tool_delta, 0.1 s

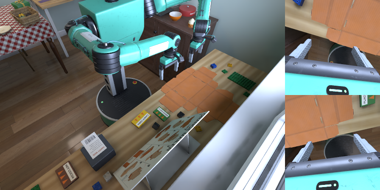R 144 647 699, 5 99 -9, -78 -2 -63, 110. L 343 663 884, 9 100 2, -66 7 -74, 110. Base. Camera 804, -2 77 64, 100 2 0

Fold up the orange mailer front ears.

R494489550508490495500 L500503538486495511500
